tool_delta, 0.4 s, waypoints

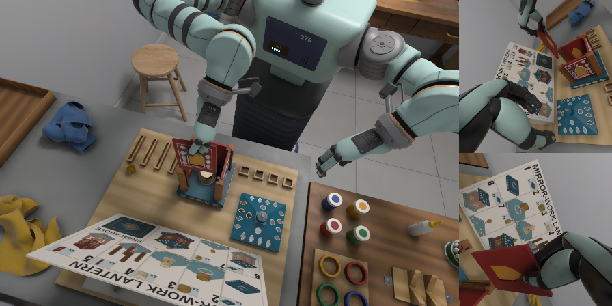R -39 454 272, -34 94 3, -15 -2 -99, 3, tips 13 31 105, 18 46 105, 3 47 106. L 244 439 231, 0 100 0, 94 0 34, 39, tips 12 -14 105, 18 -65 106, 3 -65 106. Base. Camera 1543, 6 87 50, 100 -7 0

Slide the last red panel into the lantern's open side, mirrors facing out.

R514507506503500510497t500504499i500497499m500499499 L501499500500500500501t500500500 B500500500
